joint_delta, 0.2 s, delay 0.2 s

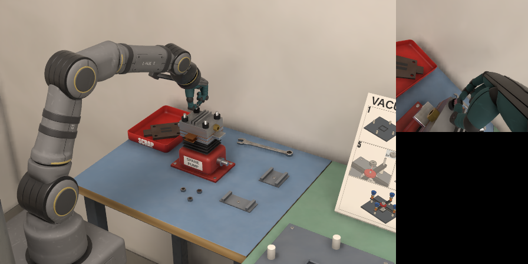R joints 1 18 -6 93 10 33 -13, 577 -30 983, 0 0 -100, 100 0 0, 3, tips 15 27 91, 16 48 92, 5 37 55. Torso joints 489. Camera -676 -940 1847, 69 50 -52, 57 -82 -4

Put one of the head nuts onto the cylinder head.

R501502501505502493498499t499500500i500499500m500500499
